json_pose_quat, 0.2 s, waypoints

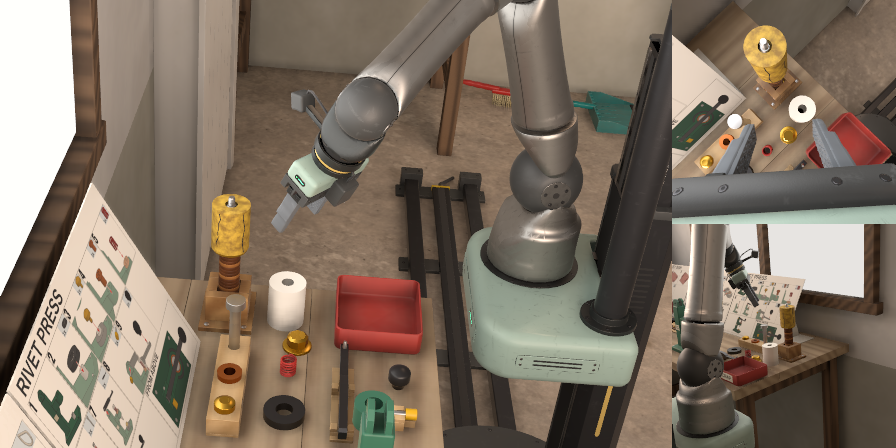R 432 257 230, 34 -28 -90, -64 -77 0, 60. Camera 417 1569 1064, -2 -84 -54, -100 -2 8
{"arm": {"position": [0.432, 0.257, 0.230], "rotation": [0.077, 0.915, -0.333, 0.214], "gripper": 0.060}}

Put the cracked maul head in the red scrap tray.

{"arm": {"position": [0.452, 0.243, 0.243], "rotation": [0.083, 0.915, -0.280, 0.279]}}
